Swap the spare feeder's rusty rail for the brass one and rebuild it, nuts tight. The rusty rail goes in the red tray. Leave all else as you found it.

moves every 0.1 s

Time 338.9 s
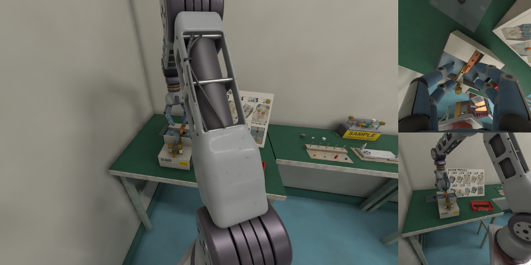C537 R471602415506599486590501544040t518472646i518528646m482528646r482472647e493497343 E450537

R487498532503443502500
R488502533502443503500
R488505533501444503500
R488508533501443504500
R488512533501443504500
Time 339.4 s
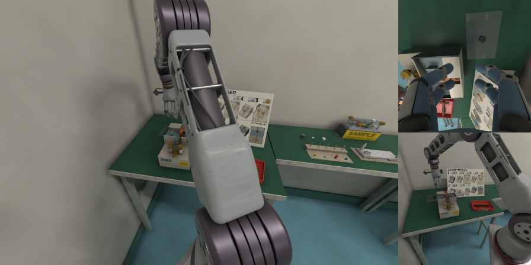C537 R465603432509600498511501599040t518472646i518528646m482528647r482472647e488506351 E450537

R489517532500443504500
R489522532499443503500
R489530531499443503500
R490537528498444503500
R492546523498448503500
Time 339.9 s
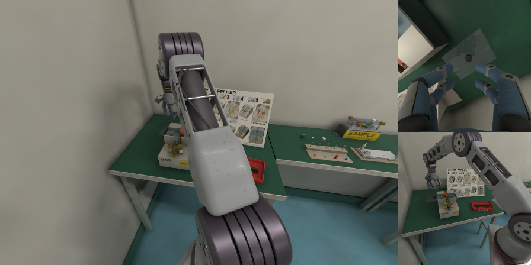C537 R459616448503600502422501562040t518472646i518528646m482528647r482472647e486522362 E450537

R494551518498455502500
R497543510499468501500
R499530504500482501500
R500514500500492501500
hold
